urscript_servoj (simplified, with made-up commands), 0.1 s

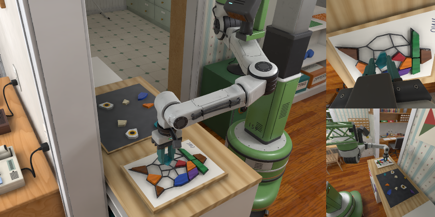R joints -71 82 99 81 -84 -80 81, 795 244 69, 0 0 -100, -100 3 0, 31. Torso joints 448. Base. Camera 1259 920 818, -46 -70 -55, -84 54 3
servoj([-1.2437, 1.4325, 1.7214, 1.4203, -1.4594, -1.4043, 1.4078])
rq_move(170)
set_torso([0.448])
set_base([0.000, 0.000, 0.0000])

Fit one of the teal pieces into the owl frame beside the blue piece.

servoj([-1.2672, 1.4211, 1.7252, 1.3423, -1.4511, -1.3846, 1.6278])
rq_move(186)
set_base([0.000, 0.000, 0.0001])
